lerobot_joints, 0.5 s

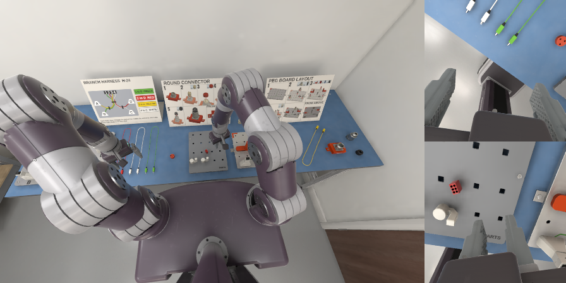R joints -18 39 28 98 -3 15 -2, 407 -79 119, 0 -1 -100, 38 -93 1, 26. L joints 32 7 37 114 0 22 -6, 306 345 226, 0 0 -100, 45 -89 0, 94. Torso joints 878. Base. Camera 8 -4 874, 49 -5 -87, -9 -100 0
{"right_j1.pos": -17.8, "right_j2.pos": 38.7, "right_j3.pos": 27.7, "right_j4.pos": 98.4, "right_j5.pos": -2.6, "right_j6.pos": 15.4, "right_j7.pos": -1.7, "right_grip.pos": 28, "left_j1.pos": 32.3, "left_j2.pos": 6.8, "left_j3.pos": 37.1, "left_j4.pos": 113.6, "left_j5.pos": -0.2, "left_j6.pos": 22.4, "left_j7.pos": -5.6, "left_grip.pos": 100, "t1.pos": 877.9, "forward.pos": 0.0, "left.pos": 0.0, "turn_left.pos": 0.0}

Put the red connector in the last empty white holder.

{"right_j1.pos": -26.7, "right_j2.pos": 53.0, "right_j3.pos": 26.1, "right_j4.pos": 84.9, "right_j5.pos": -0.3, "right_j6.pos": 15.5, "right_j7.pos": 1.1, "right_grip.pos": 28, "left_j1.pos": 32.3, "left_j2.pos": 6.7, "left_j3.pos": 37.1, "left_j4.pos": 113.7, "left_j5.pos": 0.0, "left_j6.pos": 22.4, "left_j7.pos": -5.7, "left_grip.pos": 100, "t1.pos": 877.9, "forward.pos": 0.0, "left.pos": 0.1, "turn_left.pos": 0.0}
